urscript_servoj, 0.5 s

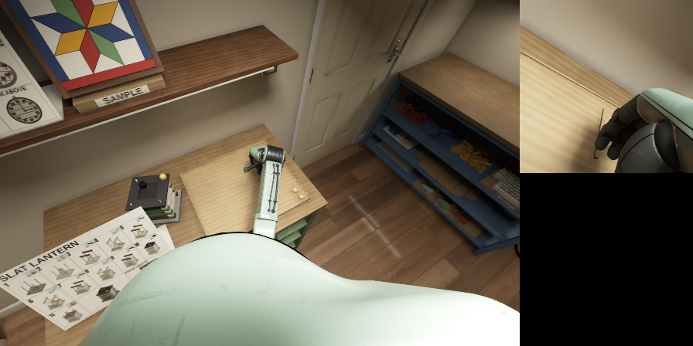R joints 26 17 84 16 -67 -27, 652 -202 103, 0 0 -100, 100 -2 0, 30, tips 19 31 149, 31 81 150, 8 80 150, -13 48 79. Torso joints 818. Base. Camera 97 -23 936, 52 -18 -83, -33 -95 0
servoj([0.4555, 0.2995, 1.4606, 0.2819, -1.1723, -0.4663])
rq_move(188)
set_thumb([0.019, 0.031, 0.149])
set_index([0.031, 0.081, 0.150])
set_middle([0.008, 0.080, 0.150])
set_ring([-0.013, 0.048, 0.079])
set_torso([0.818])
set_base([0.000, 0.000, 0.0000])

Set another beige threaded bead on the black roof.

servoj([0.6124, 0.4343, 1.1438, 0.4858, -1.1344, -0.8908])
set_base([0.000, 0.000, 0.0001])
